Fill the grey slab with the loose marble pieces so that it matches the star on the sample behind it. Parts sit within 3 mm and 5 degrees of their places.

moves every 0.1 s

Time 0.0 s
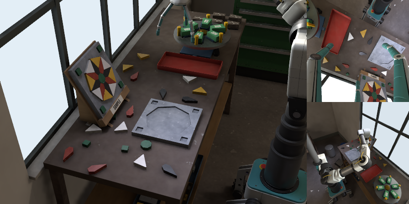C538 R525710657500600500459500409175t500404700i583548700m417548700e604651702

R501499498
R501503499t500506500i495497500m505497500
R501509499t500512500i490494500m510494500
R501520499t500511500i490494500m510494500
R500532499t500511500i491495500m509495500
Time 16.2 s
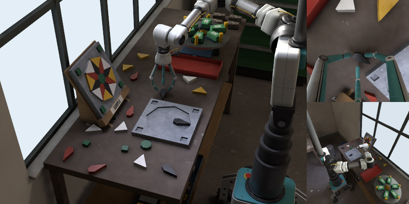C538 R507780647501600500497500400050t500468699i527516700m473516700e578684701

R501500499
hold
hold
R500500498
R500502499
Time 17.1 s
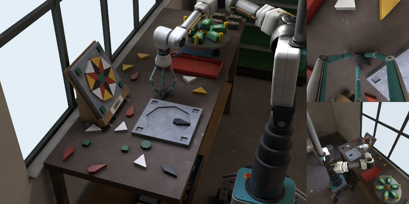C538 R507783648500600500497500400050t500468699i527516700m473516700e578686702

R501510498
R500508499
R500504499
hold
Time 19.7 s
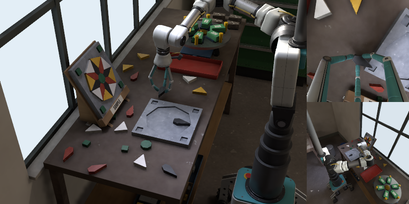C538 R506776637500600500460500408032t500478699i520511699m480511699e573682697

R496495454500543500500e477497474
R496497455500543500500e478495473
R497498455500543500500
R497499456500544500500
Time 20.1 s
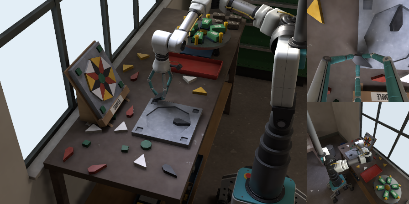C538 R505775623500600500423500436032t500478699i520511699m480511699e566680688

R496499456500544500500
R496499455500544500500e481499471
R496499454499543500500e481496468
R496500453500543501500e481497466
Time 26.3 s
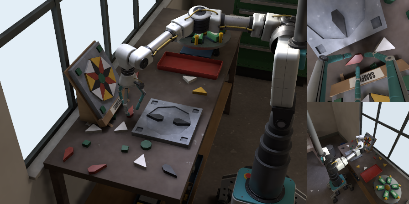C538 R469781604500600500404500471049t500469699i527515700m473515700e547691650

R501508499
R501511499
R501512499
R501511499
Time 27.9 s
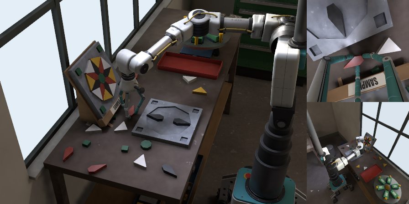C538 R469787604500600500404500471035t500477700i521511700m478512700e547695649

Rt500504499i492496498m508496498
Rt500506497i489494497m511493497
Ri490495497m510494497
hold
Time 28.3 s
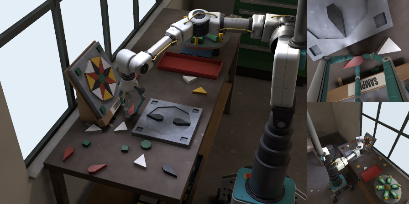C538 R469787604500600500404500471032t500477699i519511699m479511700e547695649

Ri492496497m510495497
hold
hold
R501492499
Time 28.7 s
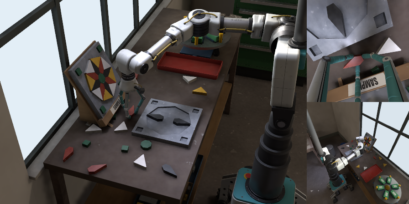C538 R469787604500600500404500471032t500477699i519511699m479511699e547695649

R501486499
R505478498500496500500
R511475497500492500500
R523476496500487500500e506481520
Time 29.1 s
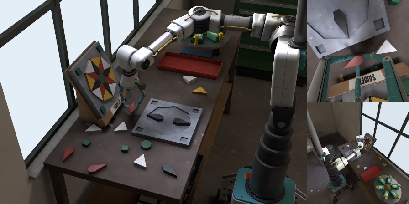C538 R470781604500600500406500466032t500478699i519511699m479511699e547692651

R534479494500483500500
R547484493500478500500
R558490491500473500500
R564494490500470499500e516488538
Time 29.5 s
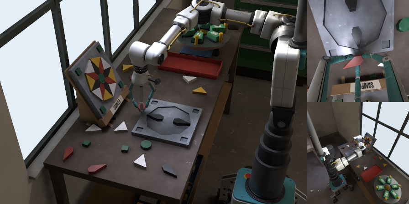C538 R485776602499600500417500444032t500478699i519511699m479511699e551686662

R566497489500470499500e515490533
R560499490500473499500e513493527
R551502491500478499500e510496520
R537504494500484499500
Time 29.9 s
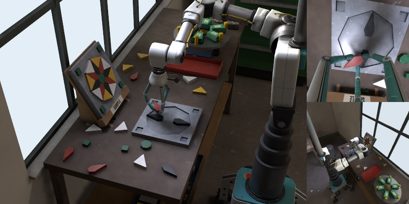C538 R503776600499600500436500423032t500478699i519511699m480511699e555683671

R525506495500489499500
R514505497
hold
hold
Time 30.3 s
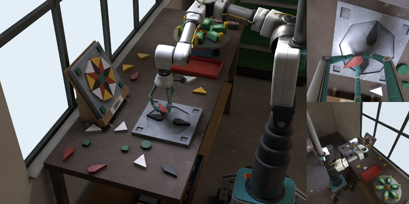C538 R507778599500600500442500419032t500478699i519511699m479511699e556683673

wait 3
R501498499500499500500
hold
R502499500500498500500
R501500500
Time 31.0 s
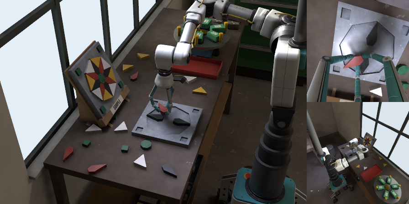C538 R508778599500600500442500418032t500478699i519511699m479511699e556683674

R501502499
R501504499
R501506499
R501508499
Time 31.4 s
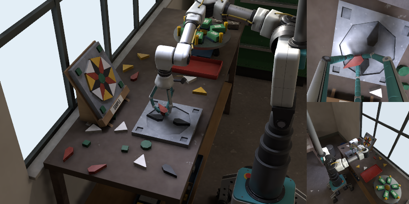C538 R508779599500600500443500418032t500478699i519511699m479511699e556684674

R501508499
R501508499
R500506499
R500505499i492496498m509494497
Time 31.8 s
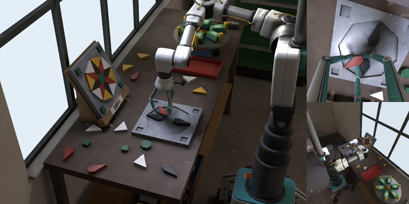C538 R508782599500600500443500418032t500478699i519511699m479511699e556686674

R500503498
hold
hold
hold
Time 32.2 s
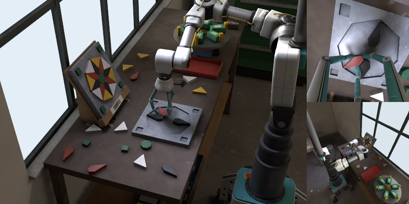C538 R508783599500600500443500418032t500477699i519511699m479511699e556686673

Rt500504499i494497499m507496498
Rt500502500i498499500m502499500
Rt500499500i501500500m499500500
Rt500499500i501501500m499501500
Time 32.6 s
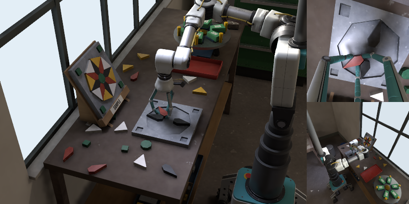C538 R508783599500600500443500418035t500476699i520511700m478512700e556686673

Rt500498500i502501500m499501500
Rt500498500i502501500m498501500
Rt500498500
Ri502502500m498501500
Rt500498500i502502500m499501500
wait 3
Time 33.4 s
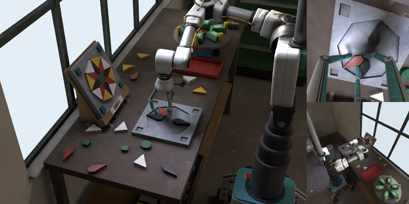C538 R508783599500600500443500418043t500472699i524514700m475514700e556686673

R501492499t500497501i503501500m498502500
R500484501500501500500i503502500m497502500
R497474507500504500500t500497500
R492469516500507500500e508482510
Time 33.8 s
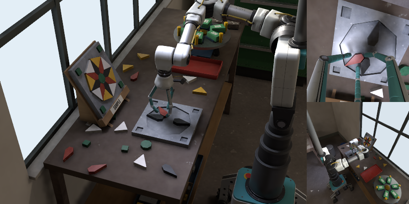C538 R507778600500600500442500419050t500469700i527516700m473516700e556685674

R485472531500511500500
R479479544500514500500
R474487555500516500500
R472493560501517500500
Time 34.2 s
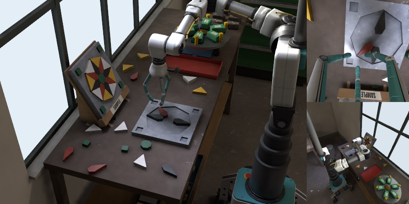C538 R500772614500600499430500428050t500468699i527516700m473516700e560681680

R471496562501518500500
R471498562501519500500e512502517
R471499563500520500500e509504514
R471499563500520500500e507505511
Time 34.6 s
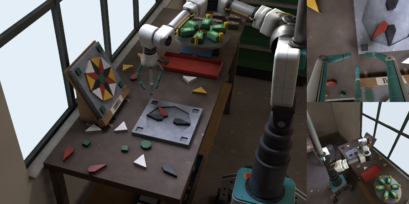C538 R492772631500600500419500442050t500468699i527516700m473516700e564681686

R471499564501521501500e505507509
R471499563501520501500e502507505
R471499563501520501500e499506501
R471498563501519500500
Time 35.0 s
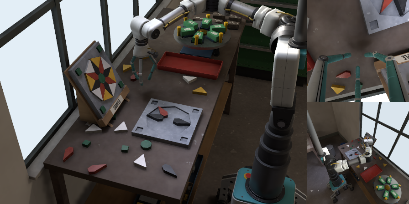C538 R481772654500600500407500464050t500468699i527516700m473516700e565683688

R471500563501519500500
R472503561501518501500
R475510553500516501500
R480516543501513501500
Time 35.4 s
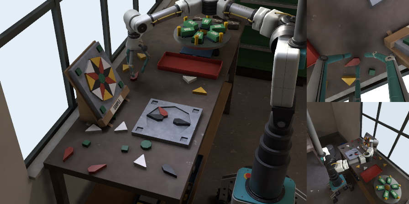C538 R472774673500600499402500482050t500468699i527516700m473516700e563687686

R487520528501510501500
R494520514501507500500
R498514505
hold
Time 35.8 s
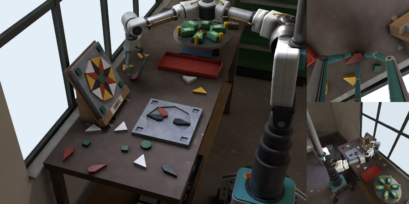C538 R469780678501600500401500490050t500468699i527516700m473516700e561692683

hold
hold
hold
R501501498
R501502498
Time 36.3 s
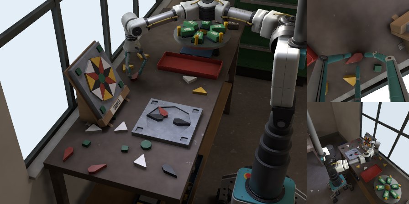C538 R469781678500600500400500490050t500468699i527516700m473516700e561693683

R501506498
R501508498
R502510499
R502511499e499506497
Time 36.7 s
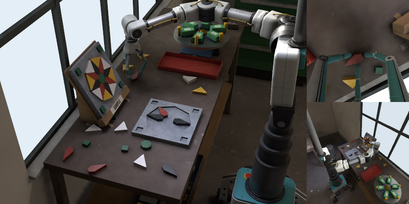C538 R469783678500600500401500490050t500468699i527516700m473516700e560694682

R501510499e499505496
R501508499
hold
hold
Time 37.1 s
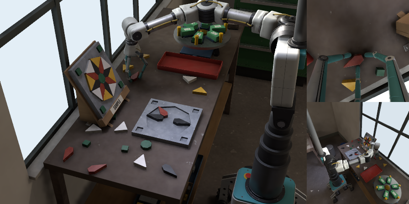C538 R469786678500600500400500490050t500468699i527516700m473516700e560695682

hold
Rt500503500i497498500m503498500
Rt500505500i495497500m505497500
Rt500505500m505497500
Rt500505500i495497500m505497500
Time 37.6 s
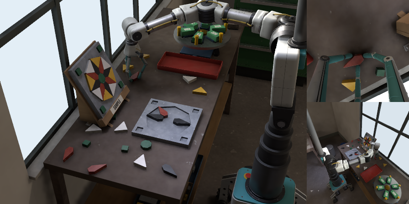C538 R469786678500600500400500490040t500473699i523513700m477513700e560695682

Rt500505500i495497500m505497500
Rt500505500i495497500m505497500
Rt500501500i497498499m503499499
Rt500505498i492495497m508495497
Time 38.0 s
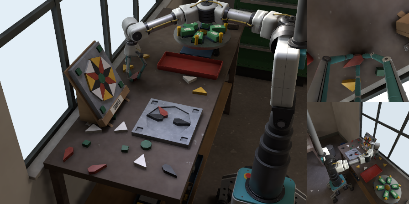C538 R469786678500600500400500490034t500476700i520512700m480511700e560695682

Rt500507497i491494496m510494496
Rt500507498i491495497m509495497
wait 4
R502498498
hold
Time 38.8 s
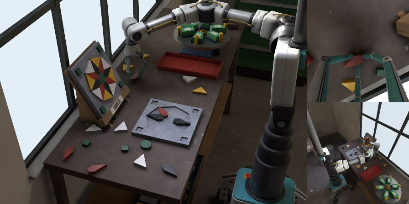C538 R469786678500600500400500490032t500477699i519511699m481511700e560695682

hold
hold
R501491499
R502483497500501501500
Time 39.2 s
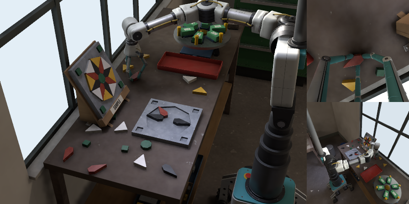C538 R469786678500600500400500490032t500477699i519511699m481511700e560695682

R507474490500503501500
R514470479500506500500
R523473464500509500500
R530479450500511500500e513478515
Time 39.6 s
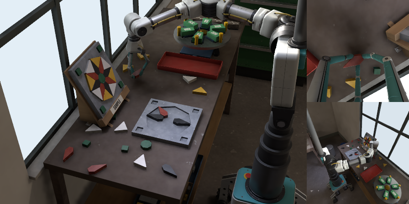C538 R472778673500600500400500495032t500477699i519511699m481511700e563689686

R537488441500513500500e513480514
R540493436500514499500e510482509
R541497434500516499500
R541499434499516499500
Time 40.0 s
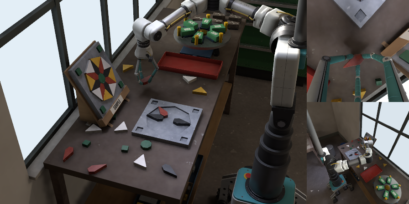C538 R485775652500600501401499512032t500477699i519511699m481511700e567683690

R541499434499517500500i492496498m508494497
R541499435499517500500e497492495
R540499434500517500500e495490491
R540499434500517499500e492490487
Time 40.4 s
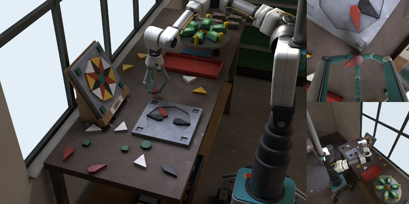C538 R498776632499600501405499530033t500477699i519511699m480511699e567680689

R540499434499516499500e490493485
R541499434499516499500e488494482
R540499435499515500500e486494478
R539499436500515500500e485495476
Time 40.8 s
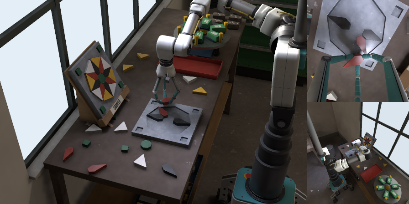C538 R511776612500600500411500546033t500477699i519511699m480511699e563677683

R536500442500513500500e485496475
R531502450500511500500e486498476
R523504463500508500500
R517506474
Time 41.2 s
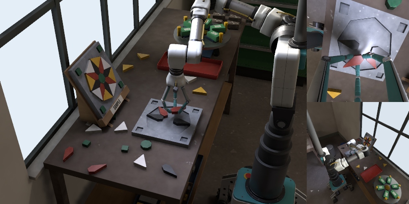C538 R520777597499600501417499556033t500477699i519511699m480511699e559675675

R510505485499503499500
hold
hold
hold
hold
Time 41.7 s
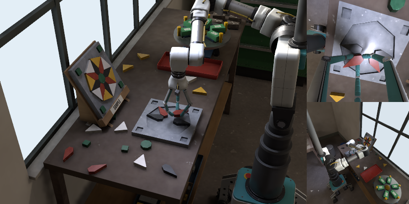C538 R522778594500600500418500557033t500477699i519511699m480511699e558676674

hold
hold
R500499499
R499500499
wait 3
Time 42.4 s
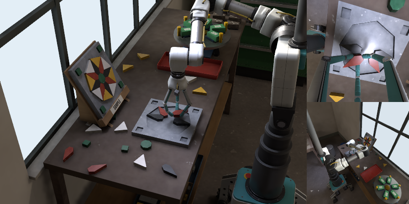C538 R521778594500600500418501557033t500477699i519511699m480511699e558677674

hold
R501499499501499501500
R501499499501498501500
hold
R501500499
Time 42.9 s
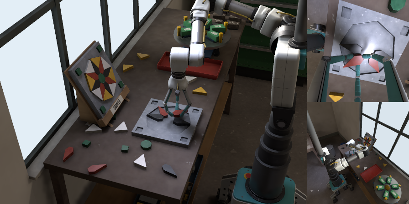C538 R521778594500600500417499556033t500477699i519511699m480511699e557676673

R501502499
R501504499
R501506498i493494498m509495497
R501507498
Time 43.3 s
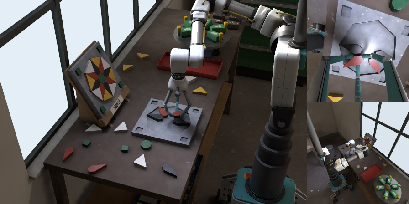C538 R522780594500600500417499556032t500477699i520511699m481511699e557677673

R501508499
R500508499
R500507499i491496497
R500506499
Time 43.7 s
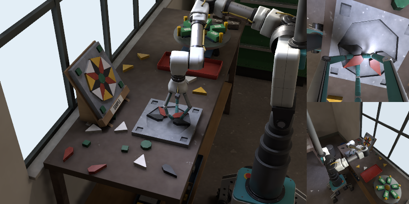C538 R521782594499600500417499556032t500477699i520511699m481511699e557679673

hold
R501501499
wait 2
R501500499t500503499i496498499m504497499
Rt500499500i500499500m500499500
Ri501500500m499500500
Rt500498500i501501500m499501500
Rt500498500i502501500m498501500
Rt500497500i502501500m498501500
